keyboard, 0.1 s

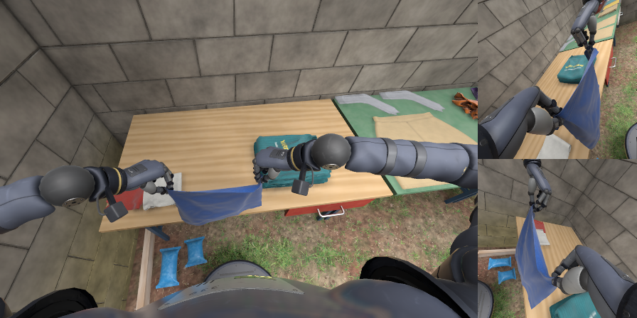R 62 477 260, -15 99 -5, -84 -10 54, 0, tips 11 40 125, 17 50 125, 6 45 63, -10 43 56, -22 42 51. L -201 475 228, 16 99 2, -58 11 -80, 0, tips 13 -41 124, 24 -46 124, 6 -49 126, -10 -43 56, -22 -42 51. Base. Head -5 55. Camera 1597, 0 82 57, 100 0 0

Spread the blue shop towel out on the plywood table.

R> d1 f7 s10 k1 q2 L> d1 f7 s10 k1 e2
